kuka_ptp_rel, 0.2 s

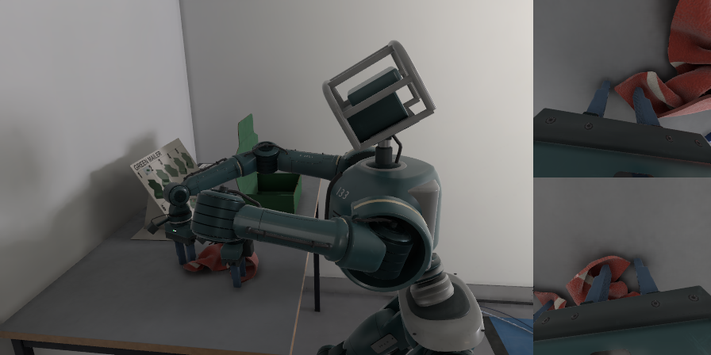R joints 100 11 -112 58 114 -79 -15, 569 -66 16, -6 5 -100, 85 -53 -8, 38. L joints 109 16 -113 104 106 -65 79, 395 2 15, -1 -9 -100, -5 -99 9, 38. Torso joints 257. Base. Camera 124 941 600, 18 -94 -30, -98 -17 -5

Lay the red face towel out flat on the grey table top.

R: PTP_REL {A1 0.10, A2 0.25, A3 0.02, A4 0.89, A5 -0.10, A6 0.20, A7 0.60}
R: GRIP(30.6)
L: PTP_REL {A1 -0.08, A2 -0.47, A3 0.05, A4 -0.31, A5 0.04, A6 -0.01, A7 0.66}
L: GRIP(30.8)
